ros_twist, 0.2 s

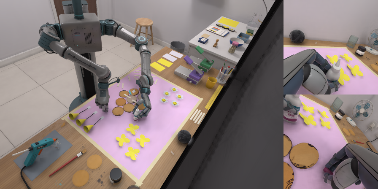R 651 19 18, -1 0 -100, 94 -35 -1, 9, tips 16 36 121, 23 61 122, 7 59 123, -8 29 68, -17 30 58. L 779 171 52, 30 -76 -57, -93 -37 0, 19, tips 15 -28 122, 20 -62 123, 4 -63 123, -12 -59 119, -28 -59 108. Camera 1329 -109 846, -62 33 -71, 38 92 9

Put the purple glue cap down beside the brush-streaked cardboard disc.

right_twist: {linear: {x: -0.010, y: 0.002, z: 0.048}, angular: {x: 0.00, y: 0.00, z: 0.00}}
right_gripper: {position: 0.000}
right_thumb: {thumb_x: -0.003, thumb_y: -0.005, thumb_z: 0.002}
right_index: {index_x: 0.000, index_y: 0.000, index_z: 0.000}
right_middle: {middle_x: 0.000, middle_y: 0.000, middle_z: 0.000}
right_ring: {ring_x: 0.000, ring_y: 0.000, ring_z: -0.008}
right_little: {little_x: -0.001, little_y: 0.003, little_z: -0.005}
left_twist: {linear: {x: 0.000, y: 0.000, z: 0.000}, angular: {x: 0.00, y: 0.00, z: 0.00}}
left_gripper: {position: 0.005}
left_thumb: {thumb_x: 0.000, thumb_y: 0.000, thumb_z: 0.000}
left_index: {index_x: 0.000, index_y: 0.000, index_z: 0.000}
left_middle: {middle_x: 0.000, middle_y: 0.000, middle_z: 0.000}
left_ring: {ring_x: 0.000, ring_y: 0.000, ring_z: 0.000}
left_little: {little_x: 0.000, little_y: 0.000, little_z: 0.000}
